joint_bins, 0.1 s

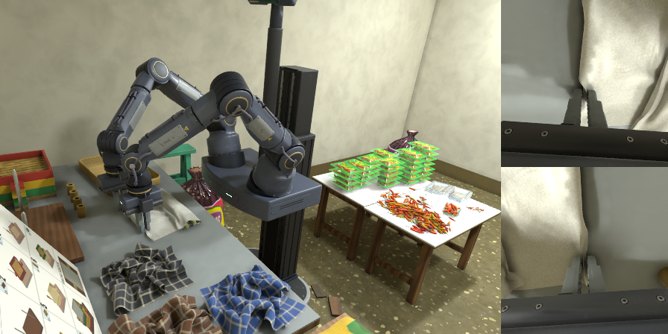R joints -13 58 10 77 -32 60 -55, 541 -41 793, -5 0 -100, 100 8 -5, 8. L joints -4 50 9 86 -32 55 -54, 525 115 793, -5 0 -100, -100 -7 5, 8. Torso joints 445. Base. Camera 837 997 1390, -57 -72 -39, -80 59 7

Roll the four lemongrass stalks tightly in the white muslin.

128 128 128 128 128 128 128 14 128 128 128 128 128 129 128 15 128 128 128 128
